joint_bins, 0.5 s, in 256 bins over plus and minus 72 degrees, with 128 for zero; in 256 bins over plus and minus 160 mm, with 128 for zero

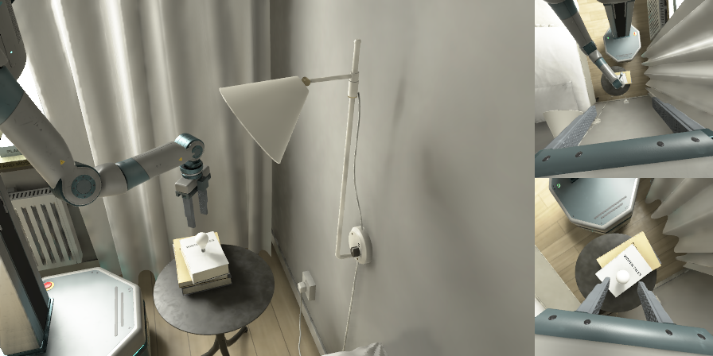R joints 18 6 -33 77 14 -89 70, 526 -105 713, 0 0 -100, 64 77 0, 64. L joints 135 6 -99 77 -46 97 -110, 521 -52 1505, 0 0 -100, 0 100 0, 128. Torso joints 891. Camera 448 -1287 1621, 21 81 -55, 96 -27 -1

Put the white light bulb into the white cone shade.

129 126 128 112 127 142 125 128 128 128 128 128 128 128 128 255 128
